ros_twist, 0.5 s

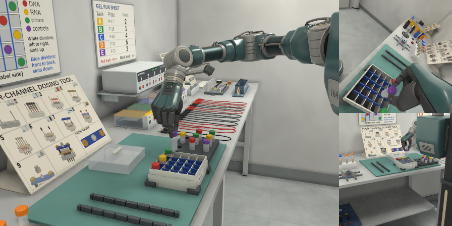R 464 -194 147, -1 -1 -100, 29 96 -2, 9, tips 15 28 124, 16 60 126, 7 45 63, -10 42 56, -21 41 51. Camera 420 603 439, 6 -96 -28, -100 -6 -2

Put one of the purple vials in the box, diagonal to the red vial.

twist: {linear: {x: 0.027, y: 0.063, z: -0.039}, angular: {x: 0.00, y: 0.01, z: 0.00}}
gripper: {position: 0.000}
thumb: {thumb_x: 0.002, thumb_y: 0.001, thumb_z: 0.001}
index: {index_x: 0.000, index_y: 0.000, index_z: 0.000}
middle: {middle_x: 0.000, middle_y: 0.000, middle_z: 0.000}
ring: {ring_x: 0.001, ring_y: 0.003, ring_z: -0.002}
little: {little_x: 0.000, little_y: 0.000, little_z: 0.000}
